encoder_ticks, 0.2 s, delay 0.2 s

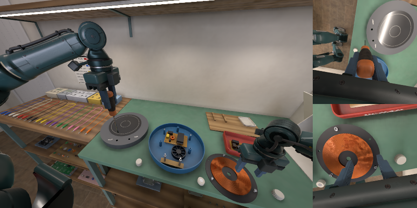R joints 84 52 -91 108 -95 86 51, 439 -224 52, 1 0 -100, 10 -100 0, 56. L joints 124 66 -94 111 113 -110 144, 369 311 285, 0 0 -100, 99 11 0, 29. Torso joints 329. Base. Camera 114 32 481, 80 30 -51, 35 -94 0
3007,2641,1013,3278,964,3023,2625,56,3460,2804,976,3309,3335,795,3690,29,329,0,0,2048

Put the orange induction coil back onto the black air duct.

2989,2637,1005,3272,948,3007,2625,56,3460,2803,976,3308,3336,794,3691,0,329,0,0,2048
